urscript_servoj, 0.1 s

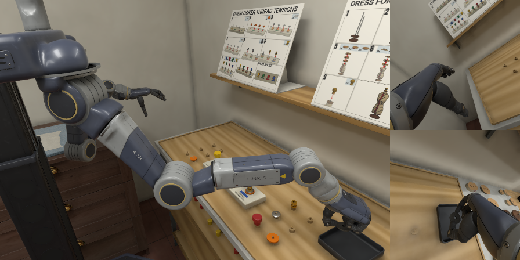R joints 35 45 -5 50 6 -56 5, 614 -520 63, 6 6 -100, 82 -57 2, 14, tips 18 26 107, 17 66 108, 6 45 63, -10 43 56, -22 42 51. L joints 22 -7 30 127 52 -72 -43, 399 350 202, 50 0 -87, -87 0 -50, 96, tips 15 12 123, 21 -106 124, 4 -106 125, -13 -107 122, -28 -104 102. Torso joints 588. Base. Camera 93 -819 589, 36 84 -41, 90 -43 -8
servoj([0.6118, 0.7898, -0.0863, 0.8647, 0.0999, -0.9823, 0.0798]) # right
rq_move(217) # right
set_thumb([0.018, 0.026, 0.107]) # right
set_index([0.017, 0.066, 0.108]) # right
set_middle([0.006, 0.045, 0.063]) # right
set_ring([-0.010, 0.043, 0.056]) # right
set_little([-0.022, 0.042, 0.051]) # right
servoj([0.3848, -0.1209, 0.5177, 2.2215, 0.9010, -1.2591, -0.7535]) # left
rq_move(0) # left
set_thumb([0.015, 0.012, 0.123]) # left
set_index([0.021, -0.106, 0.124]) # left
set_middle([0.004, -0.106, 0.125]) # left
set_ring([-0.013, -0.107, 0.122]) # left
set_little([-0.028, -0.104, 0.102]) # left
set_torso([0.588])
set_base([0.000, 0.000, 0.0000])

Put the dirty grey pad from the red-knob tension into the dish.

servoj([0.5962, 0.8383, -0.0764, 0.7508, -0.0266, -0.9155, 0.2659]) # right
rq_move(255) # right
set_thumb([0.019, 0.042, 0.100]) # right
set_index([0.020, 0.049, 0.100]) # right
servoj([0.3853, -0.1208, 0.5183, 2.2214, 0.9016, -1.2599, -0.7538]) # left
